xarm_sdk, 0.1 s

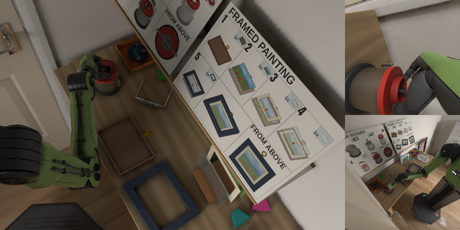R 565 -298 104, 36 -60 -72, 86 51 0, 33, tips 13 14 124, 14 80 125, 6 45 63, -10 43 55. Base. Camera -236 -430 1257, 46 -9 -88, -7 -100 6
arm.set_servo_cartesian([565.2, -298.5, 104.0, 179.6, 44.0, 120.4])
arm.set_gripper_position(292)
arm.move_thumb(13.0, 14.2, 124.0)
arm.move_index(13.7, 79.8, 125.2)
arm.move_middle(6.5, 44.5, 62.9)
arm.move_ring(-10.1, 43.2, 55.3)
base.move(0.0, 0.0, 0.0)

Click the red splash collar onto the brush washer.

arm.set_servo_cartesian([566.2, -298.5, 101.9, 180.1, 43.7, 120.8])
arm.set_gripper_position(160)
arm.move_thumb(15.2, 38.0, 119.4)
arm.move_index(17.2, 56.0, 121.1)
arm.move_middle(6.5, 44.5, 62.8)
arm.move_ring(-10.1, 43.3, 55.2)
